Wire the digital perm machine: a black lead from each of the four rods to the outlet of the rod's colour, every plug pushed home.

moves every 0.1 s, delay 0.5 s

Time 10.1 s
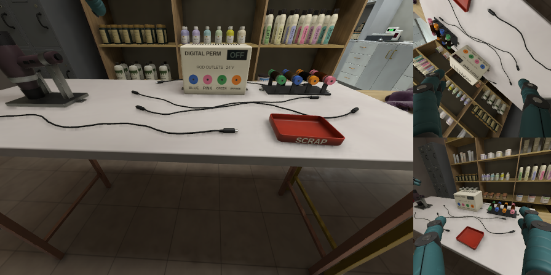C536 R590482293463519591593497538126t500425646i512574647m488574647e621513178 L479481320527570565421556473126t500575645i512426647m488426647e390459287 E511535

R504494503493494465500
R504496503492493466500
R504499503492492467500
R504501503491491467500
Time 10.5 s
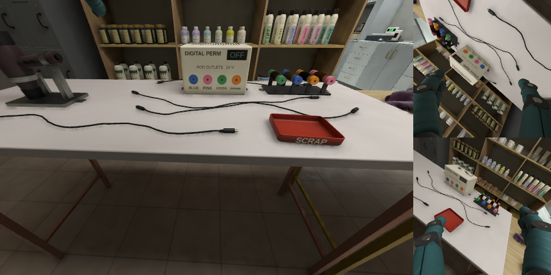C536 R592477294475536590581457540126t500425646i512574647m488574647e631492183 L479481320527570565421556473126t500575645i512426647m488426647e390459287 E511535

R504502503489491467500
R504504502488491469500
R503505502488490471500
R502506502489491475500
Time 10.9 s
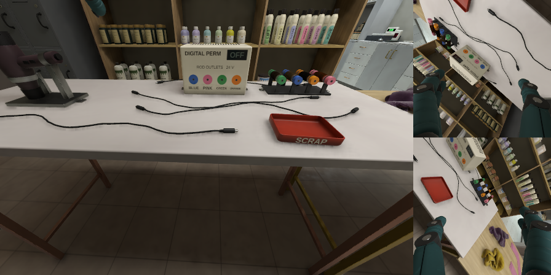C536 R594474295494555583541425552126t500425646i512574647m488574647e635469187 L479481320527570565421555473126t500575645i512426647m488426647e390459287 E511535

R502506502490493480500
R502504502493495487500e485477511
R501502501496497493500e493490506
R501502500498499497500
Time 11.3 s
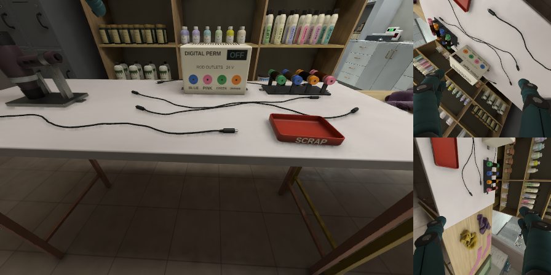C536 R597476296514565575494425566126t500425646i512574647m488574647e631442191 L479481320527570565421555473126t500575645i512426647m488426647e390459287 E511535

hold
hold
hold
B503502499
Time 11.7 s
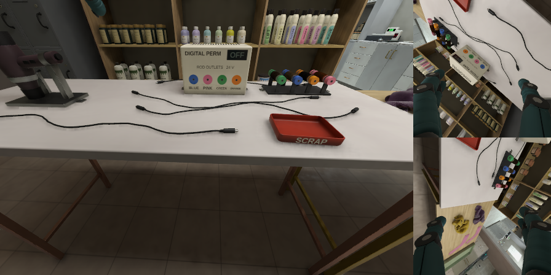C536 R598478297526569567466441574126t500425646i512574647m488574647e622424196 L479481320527570565421556473126t500575645i512426647m488426647e390459287 E511535

B511506497
B522512494
B533518490
B543523487
